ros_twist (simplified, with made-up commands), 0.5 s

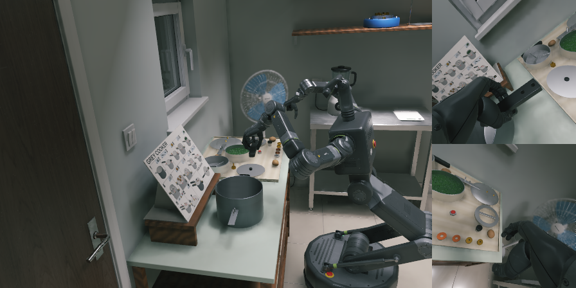R 459 -261 204, 0 0 -100, 99 -12 0, 63, tips 15 7 124, 24 86 125, 7 86 125, -10 41 65, -21 39 59. L 436 370 250, 0 0 -100, -97 -26 0, 23, tips 16 -27 124, 24 -65 125, 6 -65 125, -10 -43 56, -22 -42 51. Base. Camera -188 1783 911, 47 -80 -38, -87 -48 -7

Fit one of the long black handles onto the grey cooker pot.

right_twist: {linear: {x: 0.000, y: 0.001, z: 0.000}, angular: {x: 0.00, y: 0.00, z: 0.00}}
right_gripper: {position: 0.063}
right_thumb: {thumb_x: 0.000, thumb_y: 0.000, thumb_z: 0.000}
right_index: {index_x: 0.000, index_y: 0.000, index_z: 0.000}
right_middle: {middle_x: 0.000, middle_y: 0.000, middle_z: 0.000}
right_ring: {ring_x: 0.000, ring_y: 0.000, ring_z: 0.000}
right_little: {little_x: 0.000, little_y: 0.000, little_z: 0.000}
left_twist: {linear: {x: -0.042, y: 0.233, z: -0.043}, angular: {x: 0.00, y: 0.00, z: 0.00}}
left_gripper: {position: 0.008}
left_thumb: {thumb_x: 0.000, thumb_y: 0.000, thumb_z: 0.000}
left_index: {index_x: 0.000, index_y: 0.000, index_z: 0.000}
left_middle: {middle_x: 0.000, middle_y: 0.000, middle_z: 0.000}
left_ring: {ring_x: 0.000, ring_y: 0.000, ring_z: 0.000}
left_little: {little_x: 0.000, little_y: 0.000, little_z: 0.000}
cmd_vel: {linear: {x: 0.000, y: 0.000}, angular: {z: 0.000}}
